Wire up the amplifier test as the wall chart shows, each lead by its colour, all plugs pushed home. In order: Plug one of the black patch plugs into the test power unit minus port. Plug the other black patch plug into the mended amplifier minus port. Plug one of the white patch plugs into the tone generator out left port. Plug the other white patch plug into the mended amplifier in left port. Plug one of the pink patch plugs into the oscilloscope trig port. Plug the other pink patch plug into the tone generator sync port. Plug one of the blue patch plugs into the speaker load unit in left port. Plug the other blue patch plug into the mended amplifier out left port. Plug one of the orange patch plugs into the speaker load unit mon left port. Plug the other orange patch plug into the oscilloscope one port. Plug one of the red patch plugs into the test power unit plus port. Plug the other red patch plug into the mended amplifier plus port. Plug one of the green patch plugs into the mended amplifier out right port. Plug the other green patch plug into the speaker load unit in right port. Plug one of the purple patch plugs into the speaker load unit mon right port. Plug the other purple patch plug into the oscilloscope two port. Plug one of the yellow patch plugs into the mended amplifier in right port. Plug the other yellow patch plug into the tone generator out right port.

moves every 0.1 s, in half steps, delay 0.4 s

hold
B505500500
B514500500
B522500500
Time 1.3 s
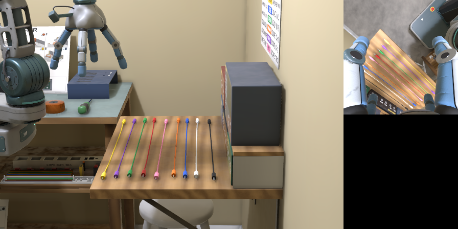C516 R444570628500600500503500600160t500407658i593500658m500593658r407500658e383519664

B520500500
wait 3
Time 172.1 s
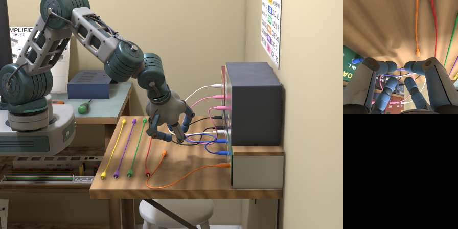C516 R502623636524580555458458580029t500476658i524500657m500524658r476500658e433533617

R486522516500478500500
R492518511501488502500
R496508506
R498502501500498500500
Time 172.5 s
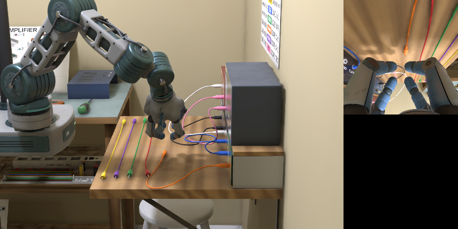C516 R496623643507580560437458565029t500476658i524500657m500524658r476500658e438535617

hold
hold
hold
R501518511500516500500
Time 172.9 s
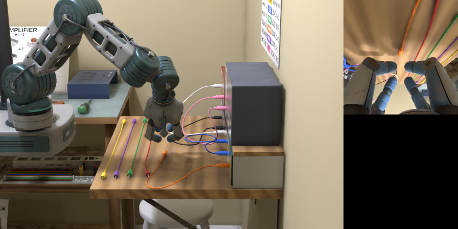C516 R493626646498580560428457555029t500476658i524500657m500524658r476500658e441537617

R500538518500530500500
R496548515500528500500
R497546508499518498500
R500536504
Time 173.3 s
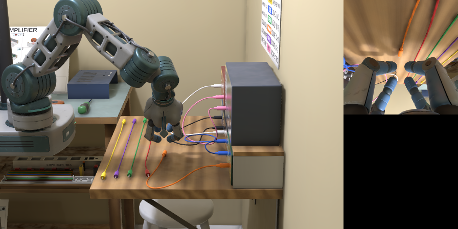C516 R493626646499580560429457556029t500476658i524500657m500524658r476500658e441537617

R499524503
R500516500e503512496
R500514500e501510497
R500510500e499508498
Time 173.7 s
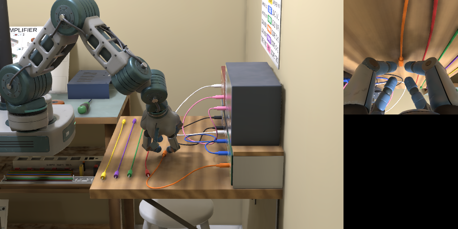C516 R493636649509580560439457567029t500476658i524500657m500524658r476500658e439537618

R500512500e504506498
Rt500503501i497500501m500495500r506500500
R498510501t500503501
Rt500503501i498500501m500495500r506500500
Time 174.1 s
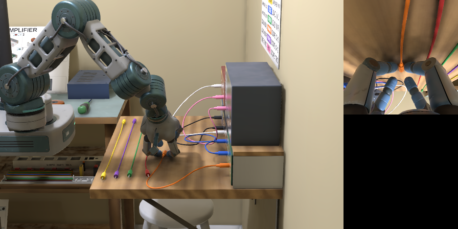C516 R493639649510580560439458567028t500477657i523500657m500524658r476500658e440539618

Rt500499501i502500501m500499500r502500500
Rt500507496i488500494m500486492r514500492
Rt500517490i475500485m500473483r527500483
Rt500519489i471500482m500471481r529500481
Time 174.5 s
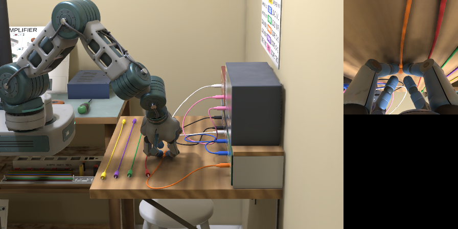C516 R493639649510580559439458567020t500482657i518500656m500521658r479500658e440539617

Ri474500484m500480487r520500487
Rt500520489i470500480m500476484r524500483
Rt500521487i468500477m500473481r526500480
Rt500521487i468500477m500473480r527500479
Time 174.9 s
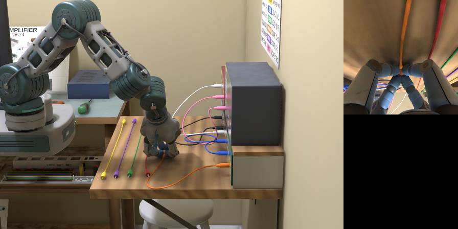C516 R493640649510580559439458567006t500485655i515500655m500510652r491500653e440539617

Rm500473479
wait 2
R499502503
R499494503
R499484503
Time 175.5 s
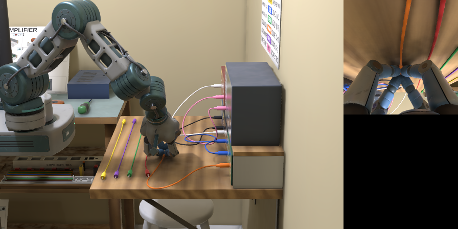C516 R493640649510580559439458567003t500487654i513500654m500509653r492500652e440539617

R501474502t500519488i471500479m500475482r524500482
R500472500t500514492i478500486m500482488r517500488
R500466500t500508496i486500492m500490494r510500494
R500464500i487500493m500491495r509500495
R500472500t500508496r509500495
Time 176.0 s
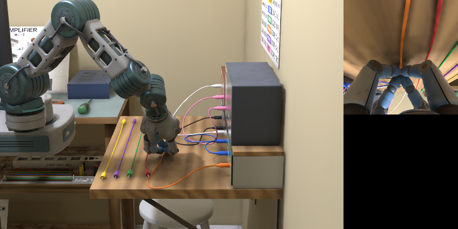C516 R493638649510580559439458567003t500487655i513500655m500509653r492500652e439539618

R501486502
R501494502
hold
hold
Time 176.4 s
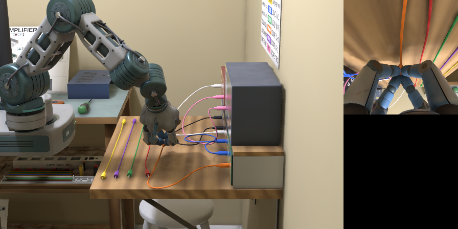C516 R493631649510580559439458567005t500486655i514500655m500510653r491500653e436535619

hold
R503474496500502500500
R505450493500504500500
R510452488498516501500
R513470487498530501500t500510495i483500490m500486492r513500492
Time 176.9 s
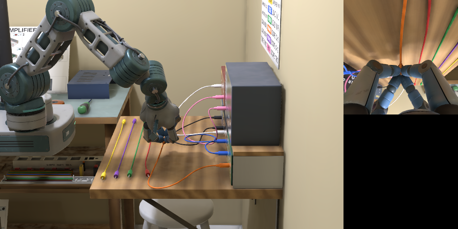C516 R493629649510580559439458567005t500486655i514500655m500510653r491500653e436535619

R516480483498538501500i484500491m500488493r512500493
R520482481498538501500t500508496i487500492m500490494r510500494
R521484480496538502500t500510495i483500490m500487492r513500492
R523486479496538502500t500513493i479500487m500483489r517500489
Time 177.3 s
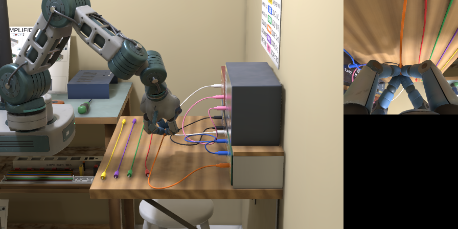C516 R494622648512580558443458570005t500486655i514500655m500510653r491500653e433532620

R521484479498538501500t500515491i476500484m500479486r520500486
R521484479499538503500t500518489i472500481m500476483r523500483
R521484479497538504500t500520487i469500477m500473480r526500480
R521484480496538502500t500521486i468500475m500472478r527500478
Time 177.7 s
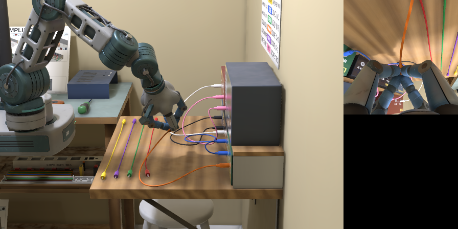C516 R499618644527581551465459584005t500486655i514500655m500510653r491500653e426527623

R521484480496538502500
R521486480496538502500i468500476r527500479
R524486481496538502500
R522484482497538504500
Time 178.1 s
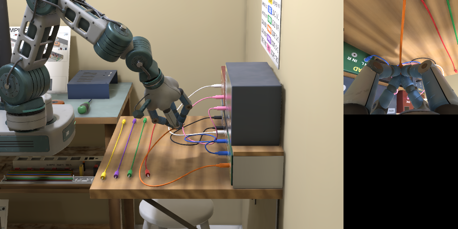C516 R504615639538583541490459591004t500486655i513500655m500509653r492500653e422524626

R521484480499538503500
R523484479499538503500
R523484479497538504500
R524484481497538504500
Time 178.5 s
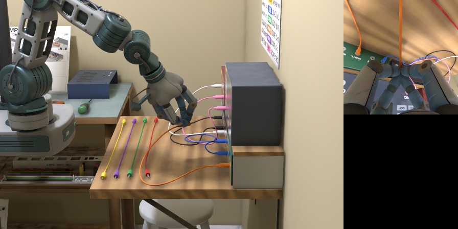C516 R508612634547584527516461591004t500486655i513500655m500509653r492500653e419522630

R522486482499538503500
R525490483499538503500
R531496487498528501500
R536502491498518501500
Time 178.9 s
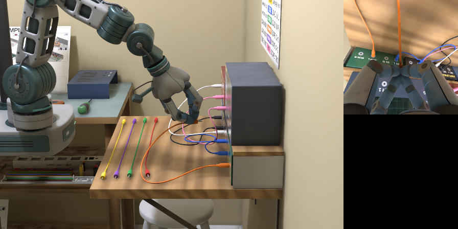C516 R513609629550585513542463583004t500486655i513500655m500509653r492500653e418520634

R538508492t500519488i471500479m500475482r524500482
R536510496t500514492i478500485m500482488r517500488e535514494
R524508499t500508496i486500492m500490494r510500494
R511502499i487500493m500491495r508500495
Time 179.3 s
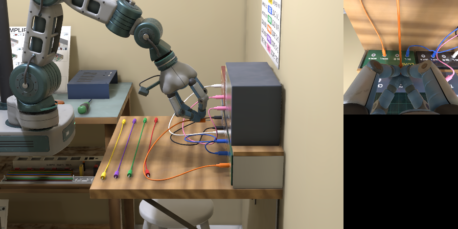C516 R519606625550586500562464570004t500487655i513500655m500509653r492500653e421520637

Rr509500495
Rt500508496
hold
hold
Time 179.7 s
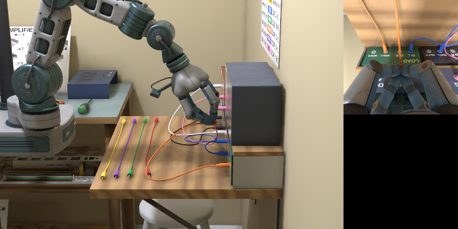C516 R526608624550587498565465568004t500486655i514500655m500510653r491500653e428522637

hold
R507502501
R513502500
R516500501
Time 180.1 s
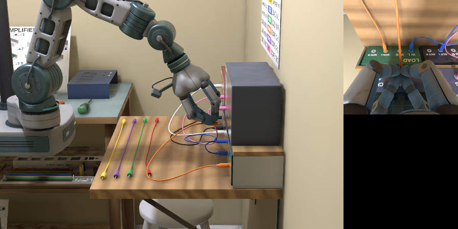C516 R526608624550586498564464568005t500486655i514500655m500510653r491500653e429522637

R513498500
R511498499
R509500500
R509500500
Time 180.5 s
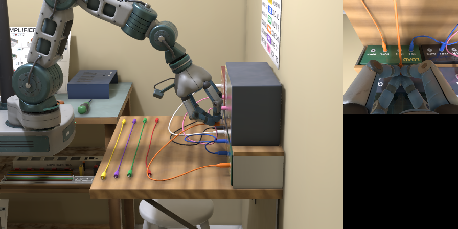C516 R528609624550587498564464568005t500486655i514500655m500510653r491500653e430523637

R509500500
R509500500
R509498500
Rt500510495i483500490m500486492r513500492
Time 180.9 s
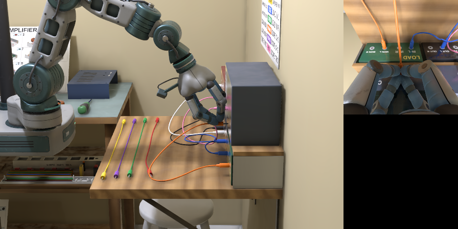C516 R530608624550586498564464568005t500486655i514500655m500510653r491500653e432523637

Rt500513493i479500487m500483489r517500489
Rt500515491i476500484m500479486r520500486
Rt500518489i472500480m500476483r523500483
Rt500520487i469500477m500473480r526500480
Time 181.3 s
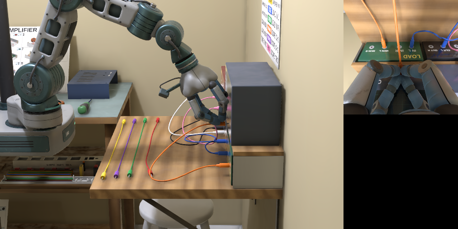C516 R531608624550587498565465568005t500486655i514500655m500510653r491500653e433524637

R503500501t500521486i468500475m500472478r527500478
R498502501
R496502502
R496500506t500519488i470500478m500475481r524500482
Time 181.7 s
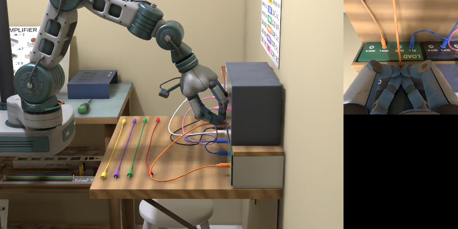C516 R531608624550587498565465568004t500486655i514500655m500509653r492500653e434524637

R502500508t500514492i478500485m500482488r517500488
Rt500508496i486500492m500490494r510500495
R505500502500500500500t500509495i485500491r510500494
R504500496t500512494i482500489m500485491r514500491
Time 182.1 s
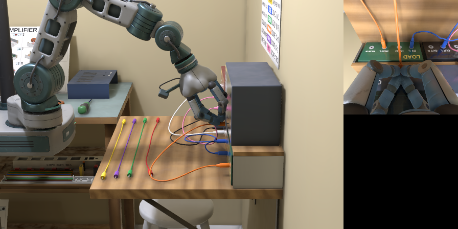C516 R531609624550586498564464568004t500487655i513500655m500509653r492500652e433524637

R503500492t500514492i478500486m500481488r519500488
R502498490t500517490i474500482m500478484r522500484
R502498490t500519488i471500479m500475481r525500481
R502500495t500521486i468500475m500472478r527500478
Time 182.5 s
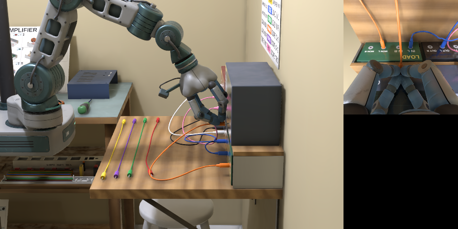C516 R531609625550587498565465568005t500486655i513500655m500510653r491500653e433524637

R504500500
R504498503
R506498504r527500479
R509496504
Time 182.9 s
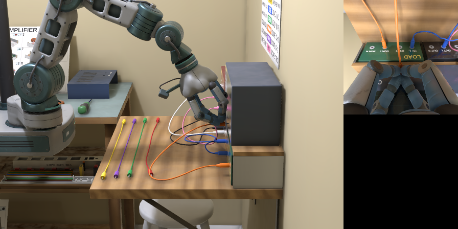C516 R531609623550587498564465568003t500487655i514500655m500509653r492500653e433524636

R510496502
hold
hold
hold
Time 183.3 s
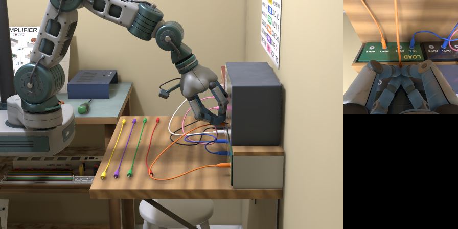C516 R531609624550587498565465568003t500487654i514500655m500509653r492500652e434524637

R510496502500500496500
R514494502500500491500
R514494502499500480500
R516494501500500469500
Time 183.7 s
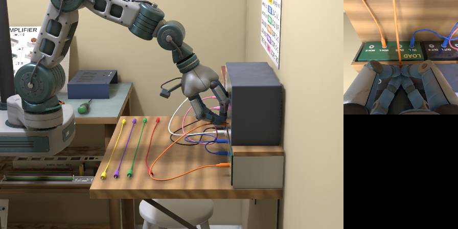C516 R532608624550587498565465568003t500487654i514500655m500509653r492500652e434524637

R516494501498500461500
R516498501499500458500
R521496501499500458500
R528496502499498462500
